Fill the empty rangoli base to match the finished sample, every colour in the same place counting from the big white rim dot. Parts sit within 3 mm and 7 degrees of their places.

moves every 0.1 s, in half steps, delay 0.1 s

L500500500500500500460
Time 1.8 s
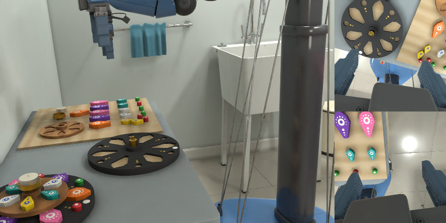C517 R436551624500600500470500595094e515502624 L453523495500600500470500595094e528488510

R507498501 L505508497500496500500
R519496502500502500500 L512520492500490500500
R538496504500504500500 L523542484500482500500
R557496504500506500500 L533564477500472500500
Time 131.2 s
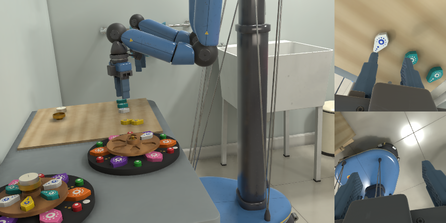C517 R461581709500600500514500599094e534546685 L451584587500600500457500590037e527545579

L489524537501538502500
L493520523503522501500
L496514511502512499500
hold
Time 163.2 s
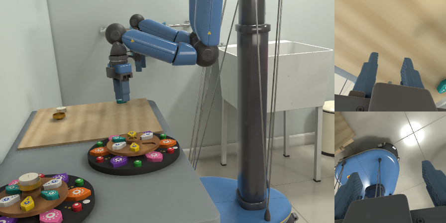C517 R461581709500600500514500599094e534546685 L452583578500600499449501586037e528545578

L477502618503538501500
L478504611502536499500
L480512596502530499500
L482522578503524501500
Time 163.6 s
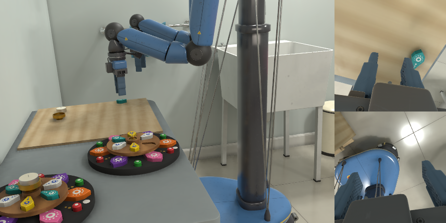C517 R461581709500600500514500599094e534546685 L447584602501600499473501596037e522545581

L487526555503518501500
L492522535503510501500
L495512518502504499500
L497504508500502500500
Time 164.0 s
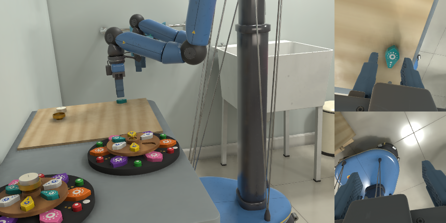C517 R461581709500600500514500599094e534546685 L446589611501600500482500598037e519544584

hold
hold
hold
L501514497
L501526497
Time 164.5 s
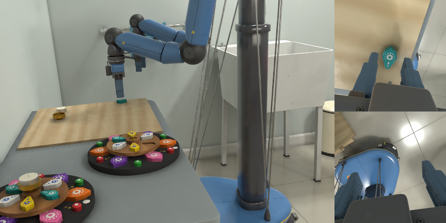C517 R461581709500600500514500599094e534546685 L445589611500600500482500598037e519544584

L500526500
L500518500
L500508500
hold
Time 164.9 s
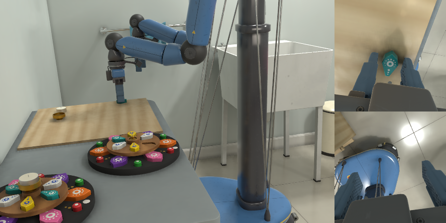C517 R461581709500600500514500599094e534546685 L446594611500600500482500598037e520544583

hold
L500500500500500500478
hold
hold
hold
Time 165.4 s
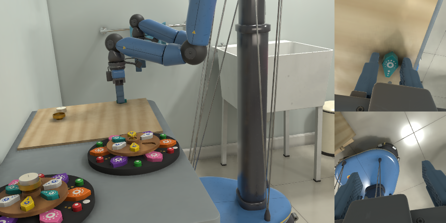C517 R461581709500600500514500599094e534546685 L446594611500600500482500598024e520544583

hold
hold
L500488500
L500470500
L503456492500496500500
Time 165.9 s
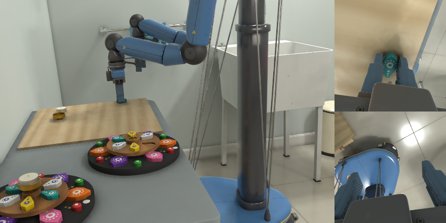C517 R461581709500600500514500599094e534546685 L445592611500600500482500598023e520544583

L505448478500488500500
L512454456500476500500
L519468433500462500500
L525484413500450500500
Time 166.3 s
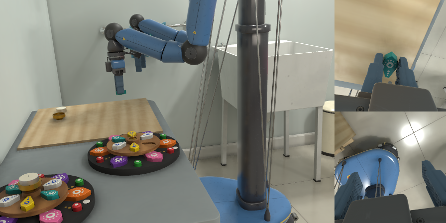C517 R461581709500600500514500599094e534546685 L447582604500600500469500595023e522545581

L528494398499442498500
L532500387499438498500
L531500385498436501500
L532500387497436499500
